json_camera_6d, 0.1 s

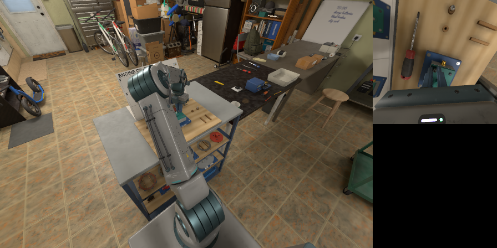R -44 -88 892, 1 71 70, 85 36 -37, 10. Base. Camera 643, 0 -71 -70
{"arm": {"position": [-0.044, -0.088, 0.892], "rotation": [0.519, -0.603, 0.606, 0.855, 0.359, -0.375], "gripper": 0.010}, "base": [0.000, 0.000, 0.000]}

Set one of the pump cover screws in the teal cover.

{"arm": {"position": [-0.045, -0.087, 0.892], "rotation": [0.822, -0.402, 0.404, 0.570, 0.572, -0.590], "gripper": 0.000}, "base": [0.000, 0.000, 0.001]}
